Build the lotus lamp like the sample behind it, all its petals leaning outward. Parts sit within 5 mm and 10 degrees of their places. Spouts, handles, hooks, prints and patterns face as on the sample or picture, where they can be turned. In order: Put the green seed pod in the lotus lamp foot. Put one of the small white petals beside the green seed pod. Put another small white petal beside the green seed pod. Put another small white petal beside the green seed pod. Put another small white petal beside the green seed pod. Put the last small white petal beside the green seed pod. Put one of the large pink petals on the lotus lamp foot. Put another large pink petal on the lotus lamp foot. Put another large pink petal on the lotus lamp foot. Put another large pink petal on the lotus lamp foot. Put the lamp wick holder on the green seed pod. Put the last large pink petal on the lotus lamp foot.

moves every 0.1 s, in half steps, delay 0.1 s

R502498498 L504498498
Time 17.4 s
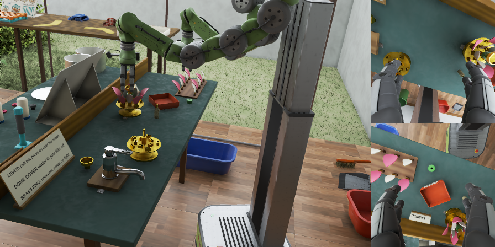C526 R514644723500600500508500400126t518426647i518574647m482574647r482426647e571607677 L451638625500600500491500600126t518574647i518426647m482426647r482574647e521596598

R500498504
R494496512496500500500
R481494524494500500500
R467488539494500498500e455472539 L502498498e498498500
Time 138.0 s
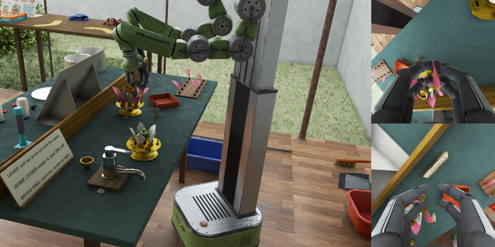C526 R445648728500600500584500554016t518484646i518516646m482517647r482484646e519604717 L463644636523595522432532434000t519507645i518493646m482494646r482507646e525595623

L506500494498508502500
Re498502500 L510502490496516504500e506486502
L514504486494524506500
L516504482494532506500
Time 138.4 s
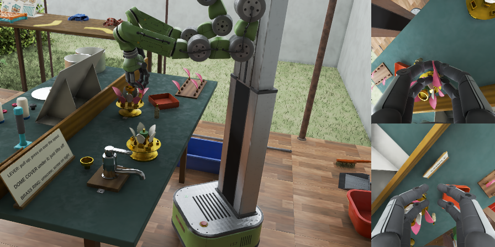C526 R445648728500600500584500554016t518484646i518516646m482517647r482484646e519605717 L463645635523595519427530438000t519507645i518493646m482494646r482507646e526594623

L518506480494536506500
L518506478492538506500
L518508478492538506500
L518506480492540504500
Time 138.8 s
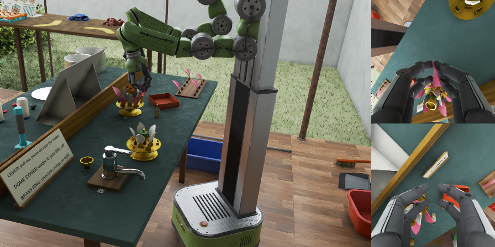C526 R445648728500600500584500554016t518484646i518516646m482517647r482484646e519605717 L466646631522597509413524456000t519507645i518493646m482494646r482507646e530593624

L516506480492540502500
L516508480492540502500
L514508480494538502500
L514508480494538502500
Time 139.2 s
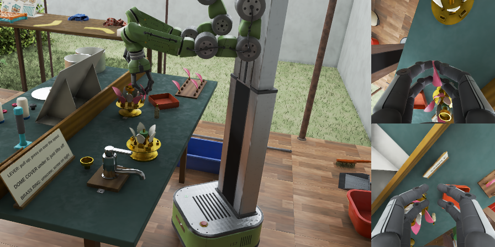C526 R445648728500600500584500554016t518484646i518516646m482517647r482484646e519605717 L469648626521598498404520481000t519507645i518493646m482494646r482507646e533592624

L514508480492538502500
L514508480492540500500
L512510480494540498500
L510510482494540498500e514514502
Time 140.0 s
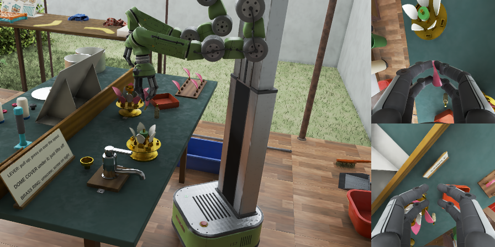C526 R445648728500600500584500553016t518484646i518516646m482517647r482484646e519605717 L473652618515597479408522534000t519507645i518493646m482494646r482507646e541595625

L506512482494540496500
L506510484494540496500
L506512484492538496500
L508510484492538496500
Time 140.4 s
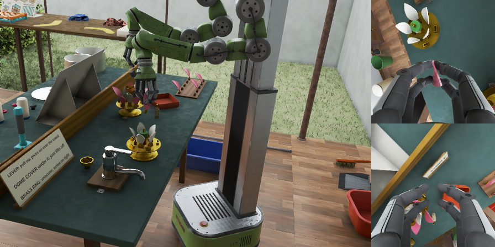C526 R445648728500600500584500554016t518484646i518516646m482517647r482484646e519605717 L473654614510595471422526557000t519507645i518493646m482494646r482507646e544598625

L508510484492538496500
L508510482494538494500
L508510482494538494500
L510508482492538494500
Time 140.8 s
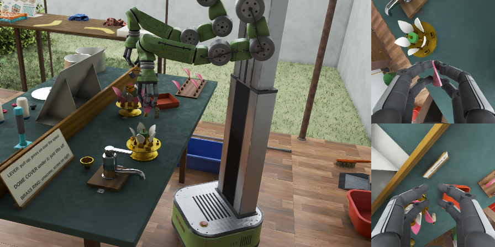C526 R445648728500600500584500554016t518484646i518516646m482517647r482484646e519605717 L474657610505593464441532574000t519507645i518493646m482494646r482507646e548599625

L510508484492538492500
L510508482490538492500
L510508482490538492500
L512510482490538492500
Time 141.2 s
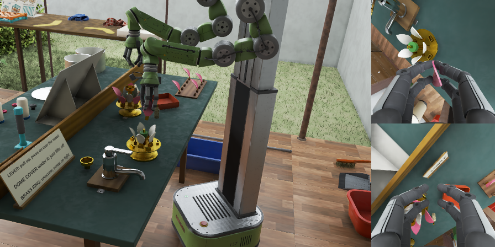C526 R445648728500600500584500554016t518484646i518516646m482517647r482484646e519605717 L475659606499591458465539585000t519507645i518493646m482494646r482507646e553600625

L512510482490538490500
L512510482490538490500
L510512482490536490500
L510514480490534490500
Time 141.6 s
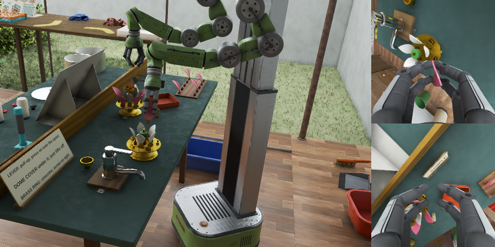C526 R445648728500600500584500554016t518484646i518516646m482517647r482484646e519605717 L477661602493588453492546588000t519507645i518493646m482494646r482507646e558601624

L510514480490532490500
L508514484492528492500
L506516486492522494500
L504516488494514496500
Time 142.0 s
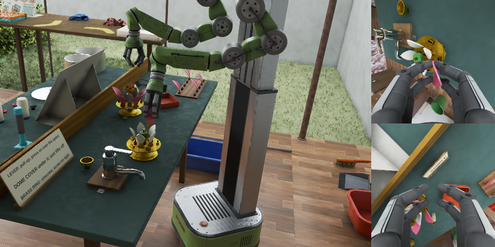C526 R445648728500600500584500554016t518484646i518516646m482517647r482484646e519605717 L478664598488586450515552584000t519507645i518493646m482494646r482507646e562601624

L504518490
L500514492500502500500
L500512496
L502508498
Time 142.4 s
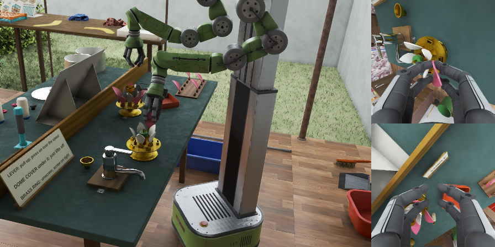C526 R445648728500600500584500554016t518484646i518516646m482517647r482484646e519605717 L478667596487585448521553582000t519507645i518493646m482494646r482507646e563603624

L502502500
hold
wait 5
L500500500
L498502500498500498500
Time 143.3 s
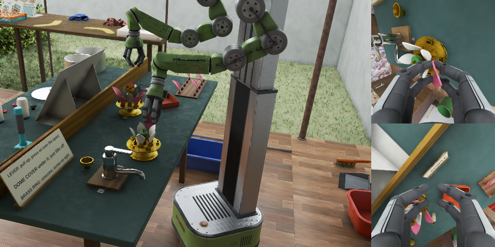C526 R445648728500600500584500554016t518484646i518516646m482517647r482484646e519605717 L478668596487585448521553582000t519507645i518493646m482494646r482507646e563603624

L498504500e488510500
L500506500
L502510500
L502508500
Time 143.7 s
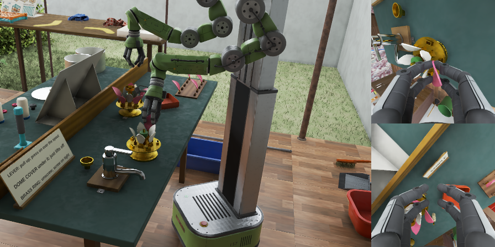C526 R445648728500600500584500553016t518484646i518516646m482517647r482484646e519605717 L478669596488584448522554581000t519507645i518493646m482494646r482507646e562605624

L502510500
L502510500
L502510500t500481489r500473483
L502510502
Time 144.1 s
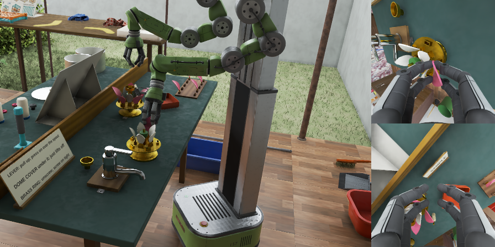C526 R445648728500600500584500554016t518484646i518516646m482517647r482484646e519605717 L478671596487584448522554581000t519507645i518493646m482494646r482507646e561605624

L502506502
L502502502
hold
hold
L502500504496500500500t500490495i500514493m500513494r500485493
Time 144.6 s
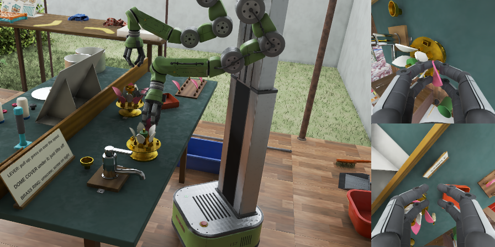C526 R445648728500600500584500554016t518484646i518516646m482517647r482484646e519605717 L478673596487584448522554581000t519507645i518493646m482494646r482507646e561606624

L502500506492500502500t500501500i500501500m500501500r500499500
Li500499500m500499500r500501500
Lt500501500i500499500m500499500r500501500
L502500500t500502499i500499499m500498499r500501499
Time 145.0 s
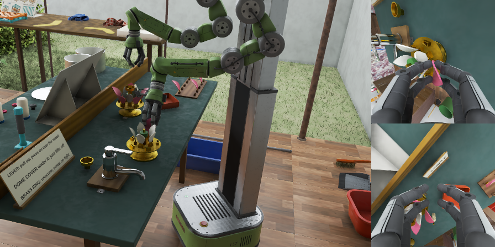C526 R445648728500600500584500554016t518484646i518516646m482517647r482484646e519605717 L478673596487582445521557579002t519509646i518491646m482492647r482510646e561606624

Li500498499m500498499r500502499
Lt500506501i500493500m500491500r500506500
Lm500493500
Lt499504501m500495501
L502498502t499502500
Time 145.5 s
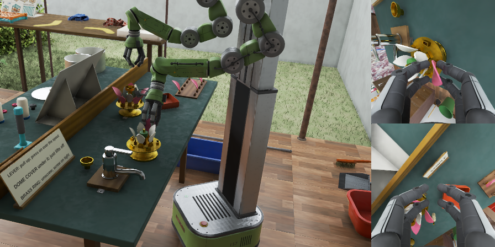C526 R445648728500600500584500554016t518484646i518516646m482517647r482484646e519605717 L478673596487582445521557579013t519515646i518485646m482485646r482515646e561606624

R502502504500504500500 L504492508
R504504508500508498500e498500500 L508484516e504502502
R504510516502516496500e498496502 L510474522500498500500e506504502
R505514524504524496500e496494502 L509470524500496500500e504506502
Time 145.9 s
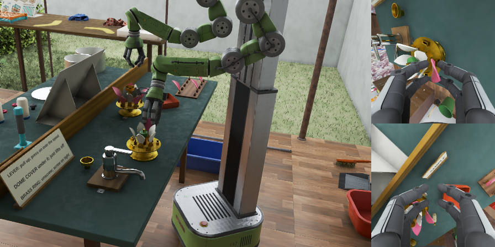C526 R445649729501600500586499550016t518484646i518516646m482517647r482484646e519605717 L478671599487582445521557579016t518516646i518484646m482484647r482516646e562606624

R507518530504532494500 L506470512502492500500
R509522534504536492500 L502472492504486500500
R509522534506538492500 L497474470506476502500
R509520534508538494500 L495476452508468504500
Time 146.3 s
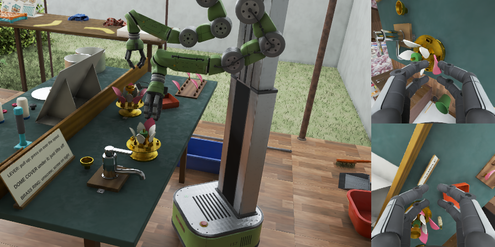C526 R447653735506600502595493529016t518484646i518516646m482517647r482484646e517605719 L479665599490583446515555582016t518516646i518484646m482484647r482516646e562606624

R511518534508538494500 L493478440508464506500
R511518534508538494500 L493480434508464506500
R513516530508538494500 L494480430506462506500
R515516530508538494500 L498482432506462506500
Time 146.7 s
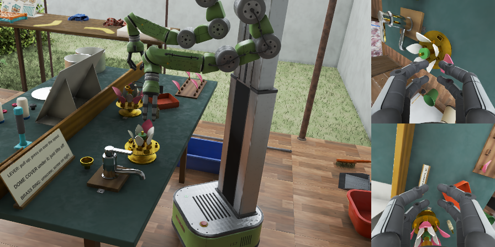C526 R449657742512599505599488502016t518484646i518516646m482517647r482484646e516607720 L477661587500586450492550586017t518517646i518484646m482484647r482516646e555605623

R517514530508538494500 L506484432506462508500
R517514530510538494500 L511486434508464510500
R517512528510538494500 L521486434508464510500
R519512528510538494500 L527486435508464510500
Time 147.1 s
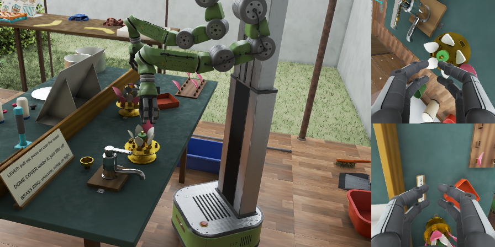C526 R452660748518598507595484474016t518484646i518516646m482517647r482484646e514608721 L478658574508589456467544583016t518516646i518484646m482484647r482516646e549603618

R519508526510538496500 L537486437508464510500
R521508526510538496500 L545486437508464510500
R521508526512538496500 L555488437508462510500
R523508527512538494500e498496506 L561488439508464510500
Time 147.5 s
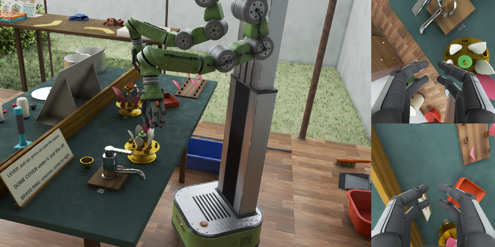C526 R456662754523597507584484448016t518484646i518516646m482517647r482484646e514610723 L486656560512593464443536574016t518516646i518484646m482484647r482516646e549602614

R523506525512538494500e498488506 L571488440508464510500e520510482
R523504525510536496500 L577488440508464510500
R525506525512536496500 L579492442508464510500
R525502525512538496500e502496506 L579488442508464510500
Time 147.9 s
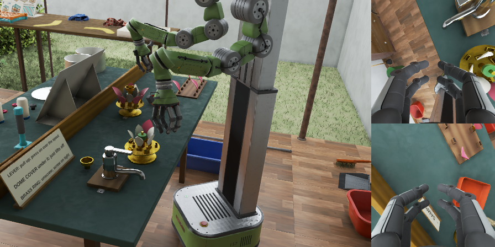C526 R461664759529595508567486427016t518484646i518516646m482517647r482484646e514609724 L500654548513596474423527558016t518516646i518484646m482484647r482516646e553604610

R527502523512538496500e502494506 L577490444508464510500
R527502523512538496500e504490504 L575490444508464510500e508496486
R530502521512538496500e504492504 L573492444508464510500e511504472
R530500521514536496500e504492504 L573492444508462510500e509498468
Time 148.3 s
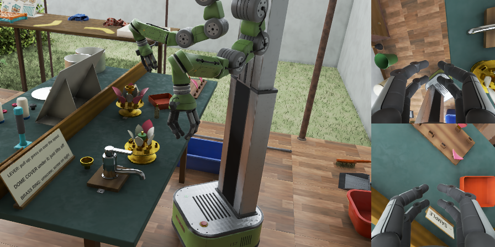C526 R467664764534594507544491410016t518484646i518516646m482517647r482484646e515608725 L515652536511598483409517538016t518516646i518484646m482484647r482516646e557602606

R532500521514536496500 L573492444506462510500
R534498521514536496500 L571492446506464508500
R534498521512538496500 L571492446506464508500
R534498521512536494500 L571490446506462508500
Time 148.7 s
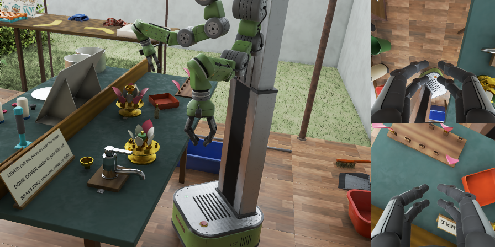C526 R473664767538592507519499402016t518484646i518516646m482517647r482484646e516607726 L529651524508599491401509513016t518516646i518484646m482484647r482516646e559602599

R534498521514536494500 L571490448506462508500
R534498521514536496500 L571492448506462508500
R536498521514538496500 L567492450504466506500
R538500521514538496500 L561492453504468506500
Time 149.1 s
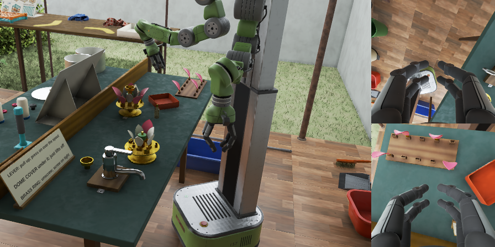C526 R480664771543590504492508401016t518484646i518516646m482517647r482484646e518607727 L543649513503600497401503487016t518516646i518484646m482484647r482516646e562600589

R535502523516536496500 L553494461502472504500
R535502523516536496500 L543494469502478504500
R535502523514536494500 L528496479502484502500
R535504523514536494500 L518496488500490500500
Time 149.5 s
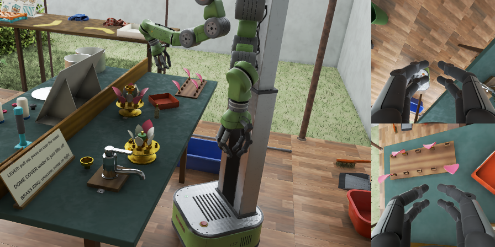C526 R487664775546589502467519408016t518484646i518516646m482517647r482484646e519608727 L553648505500600500405500469016t518516646i518484646m482484647r482516646e565598581

R537504525514536496500
R537504527516536496500
R539506525516536494500
R539508525516536494500
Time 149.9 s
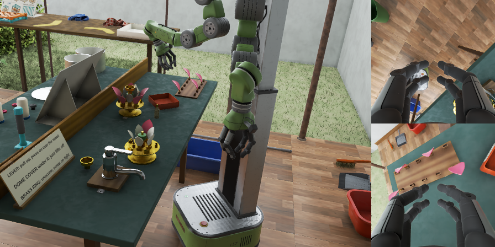C526 R495665780549587499446530422016t518484646i518516646m482517647r482484646e521609728 L554648504500600500406500466016t518516646i518484646m482484647r482516646e565597579

R541508525516534494500
R541510527516534494500
R541510527516536494500
R541512529516536494500
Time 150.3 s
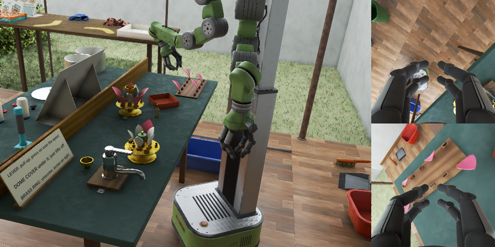C526 R503667784552585496430540442016t518484646i518516646m482517647r482484646e522612730 L554648504500600500406500466016t518516646i518484646m482484647r482516646e565597579

R543514529518534494500
R545516529518534494500
R547518529518534494500
R547518529518536494500
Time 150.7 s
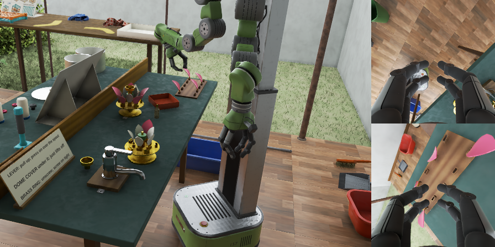C526 R512670790554584492420549466016t518484646i518516646m482517647r482484646e523615732 L554648504500600500406500466016t518516646i518484646m482484647r482516646e565597579

R549520529518534494500
R549520529518534492500
R549522529518534492500
R549522529518532492500
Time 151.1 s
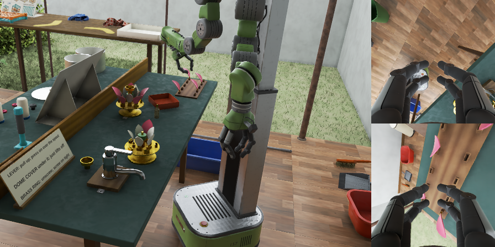C526 R522674795556582489417556494016t518484646i518516646m482517647r482484646e525620734 L554648504500600500406500466016t518516646i518484646m482484647r482516646e565597579

R547522525516528494500
R544522521514524494500
R542524513510518496500
R538526507506510498500
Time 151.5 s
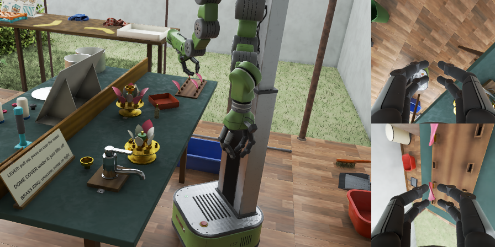C526 R532678799557581486421559516016t518484646i518516646m482517647r482484646e526623737 L554648504500600500406500466016t518516646i518484646m482484647r482516646e565597579

R530524501
R522520498502502500500
R516514496
R512510498500500500500
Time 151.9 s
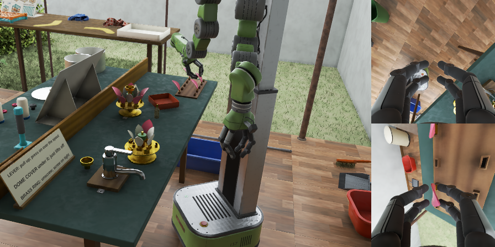C526 R538683799557581486422559520016t518484646i518516646m482517647r482484646e528626736 L554648504500600500406500466016t518516646i518484646m482484647r482516646e565597579

R508506500
hold
hold
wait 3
R500502504
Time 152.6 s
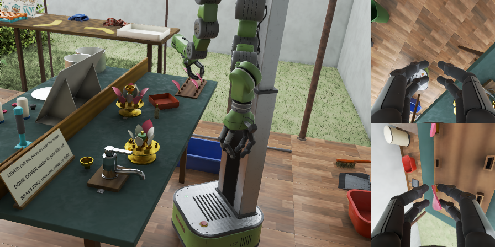C526 R539684799557581486422559520016t518484646i518516646m482517647r482484646e529627736 L554648504500600500406500466016t518516646i518484646m482484647r482516646e565597579

hold
R500502504
hold
hold
R502500502t500502500i500499500m500498500r500502500
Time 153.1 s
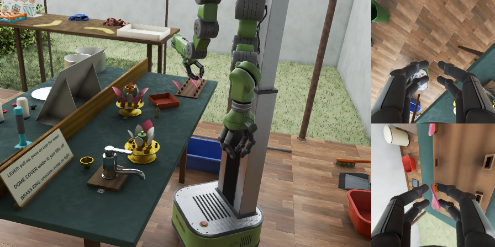C526 R538684799557581486422559520016t518484646i518516646m482517647r482484646e528626736 L554648504500600500406500466016t518516646i518484646m482484647r482516646e565597579

Rt500505500i500496500m500495500r500504500
Rr500504500
R502500502t500505500i500496500m500495500r500504500
Rt500505500i500496500m500495500r500504500
R502498502t500505500i500496500m500495500r500504500
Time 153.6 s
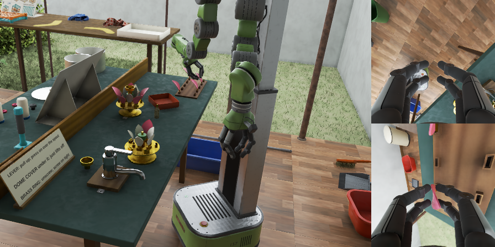C526 R539684799557581486422559520007t518489647i518513646m482512647r482488646e528626736 L554648504500600500406500466016t518516646i518484646m482484647r482516646e565597579

R502490502t500499500i500496500m500495500r500505500
R500478502i500496500m500499499r500505500
R494460500500498500500t500505498i500496498m500494497r500504498
R484446494498496502500t500514495i500486493m500483492r500515492
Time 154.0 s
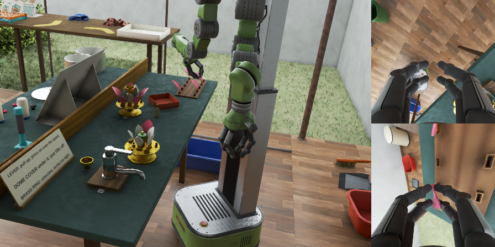C526 R539682799557581486422559520003t518490647i518509647m482509647r482491647e528626736 L554648504500600500406500466016t518516646i518484646m482484647r482516646e565597579

R462446481494488504500t500520490i500477486m500473485r500524485
R441450469490482506500t500520489i500473483m500471482r500528483
R419460456486474508500i500473484m500472483r500527484
R407470450484468510500t500518490
